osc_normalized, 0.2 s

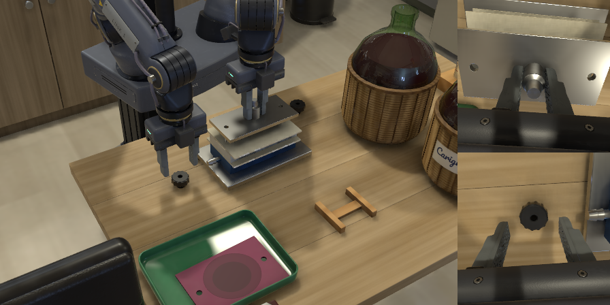R 468 -380 60, 0 0 -100, 23 97 0, 55. L 508 -204 125, 0 0 -100, 22 98 1, 24. Camera 1163 -922 835, -54 53 -65, 70 71 0

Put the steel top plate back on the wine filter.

[0.003, 0.003, 0.001, -0.003, 0.002, 0.001, 0.01, 0.000, 0.000, 0.000, 0.000, 0.000, 0.000, 1.00]
